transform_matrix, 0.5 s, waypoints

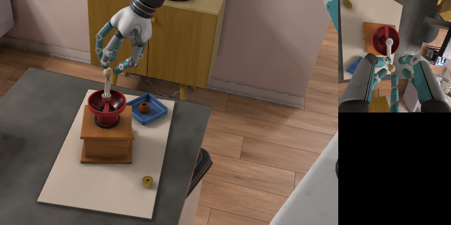R 713 -3 248, 27 37 -89, 95 -23 19, 39, tips 0 -28 147, 26 -8 147, 16 22 147, -16 22 146, -26 -9 147. Camera 68 660 868, 43 -63 -65, -78 -62 7
matrix: 0.134 0.955 0.266 0.713 0.900 -0.229 0.370 -0.003 0.414 0.190 -0.890 0.248; gripper: 0.039; thumb: 0.000 -0.028 0.147; index: 0.026 -0.008 0.147; middle: 0.016 0.022 0.147; ring: -0.016 0.022 0.146; little: -0.026 -0.009 0.147

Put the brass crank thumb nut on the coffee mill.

matrix: -0.365 0.914 0.175 0.619 0.915 0.318 0.247 0.038 0.171 0.250 -0.953 0.227; thumb: 0.000 -0.028 0.146; ring: -0.017 0.023 0.146; little: -0.026 -0.009 0.146
